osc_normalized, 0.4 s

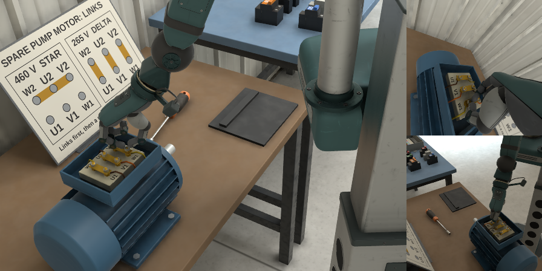R 45 544 209, 4 1 -100, -5 100 0, 0, tips 17 34 107, 19 54 108, 7 45 65. Base. Camera -720 336 868, 77 5 -64, 1 -100 -6

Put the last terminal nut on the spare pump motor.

[-0.001, -0.008, -0.009, -0.004, 0.138, -0.182, 1.00, -0.008, -0.014, 0.009, 0.001, 0.013, 0.005, 0.000, 0.000, 0.000, 0.000, 0.000, 0.000]
